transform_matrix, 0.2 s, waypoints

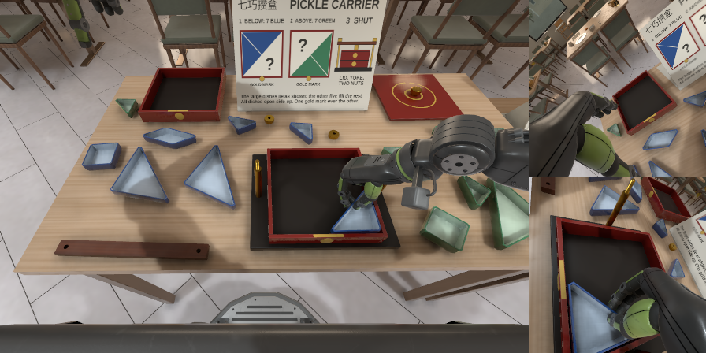R 334 -190 57, -15 -7 -99, 62 77 -14, 0, tips 15 39 124, 24 53 125, 6 52 125, -10 43 55, -22 42 50. L 513 265 335, 0 0 -100, -100 0 0, 96, tips 15 12 123, 21 -106 124, 4 -106 125, -13 -107 122, -28 -104 102. Base. Head 0 55. Camera 94 0 499, 57 0 -82, 0 -100 0
right matrix: -0.772 0.618 -0.146 0.334 0.631 0.773 -0.065 -0.190 0.072 -0.142 -0.987 0.057; gripper: 0.000; thumb: 0.015 0.039 0.124; index: 0.024 0.053 0.125; middle: 0.006 0.052 0.125; ring: -0.010 0.043 0.055; little: -0.022 0.042 0.050
left matrix: 0.000 -1.000 -0.002 0.513 -1.000 0.000 0.000 0.265 0.000 0.002 -1.000 0.335; gripper: 0.096; thumb: 0.015 0.012 0.123; index: 0.021 -0.106 0.124; middle: 0.004 -0.106 0.125; ring: -0.013 -0.107 0.122; little: -0.028 -0.104 0.102
base: 0.000 0.000 0.000
head: 0.000 0.961

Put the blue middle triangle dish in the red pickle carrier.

right matrix: -0.772 0.619 -0.145 0.331 0.632 0.772 -0.065 -0.192 0.072 -0.142 -0.987 0.048; thumb: 0.015 0.054 0.119; index: 0.023 0.048 0.123; middle: 0.005 0.044 0.121; ring: -0.010 0.043 0.056
left matrix: 0.000 -1.000 -0.003 0.513 -1.000 0.000 0.000 0.265 0.000 0.003 -1.000 0.335
